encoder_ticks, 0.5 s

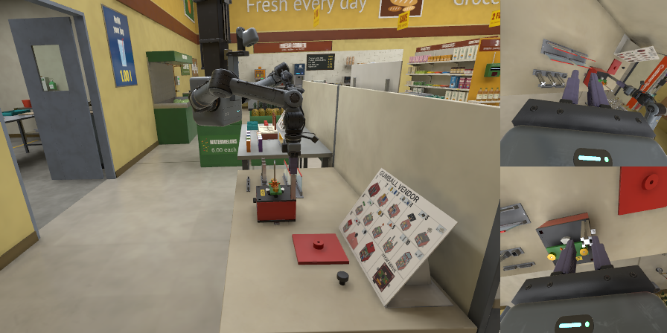R joints 113 41 -129 78 -71 22 -81, 571 -376 239, 0 0 -100, 42 -91 0, 31. L joints 127 71 -98 138 -65 15 27, 406 192 416, 37 -43 -82, 53 -63 57, 20. Torso joints 422. Base. Camera 895 -1457 631, -41 85 -32, 90 43 -3
3338,2516,581,2933,1241,2295,1132,31,3495,2856,931,3616,1305,2224,2357,20,422,0,0,2048

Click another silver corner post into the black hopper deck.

3373,2547,644,3166,1215,2238,1324,38,3492,2856,929,3617,1306,2220,2356,20,424,0,0,2048
